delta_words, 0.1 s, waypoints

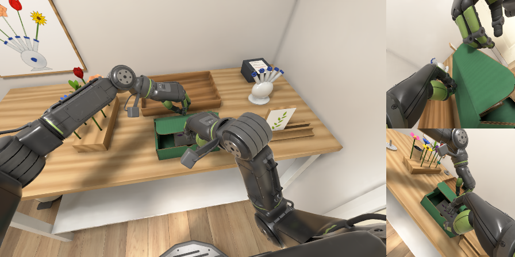R 6 417 298, -10 98 15, -50 -18 84, 22, tips 15 28 124, 24 65 126, 6 65 125, -10 40 66, -21 39 59. L -39 440 448, 28 94 20, -94 30 -12, 0, tips 15 -43 124, 24 -51 125, 6 -51 125, -10 -41 60, -21 -40 55. Base. Camera 1384, 0 77 64, 100 0 0

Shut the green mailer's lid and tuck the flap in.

R away 1 tipaway 0 open 1t500500500i499499500m500502500r500500500l500500500 L right 0 ccw 1t500498498i500502499m500501500r500500500l501500499 B500500500
